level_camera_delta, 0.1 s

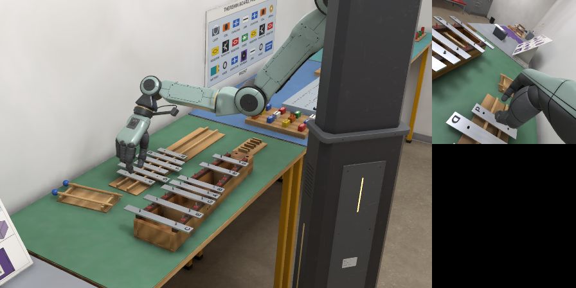R -240 916 1685, -1 100 -3, -52 -3 -85, 15, tips 20 33 149, 20 81 151, 8 52 89, -13 48 80. Base. Camera 994, 1 44 90, 100 -3 0

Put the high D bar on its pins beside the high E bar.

R494517520501500501499t500500500i500500500m500500500r500500500 B500500500
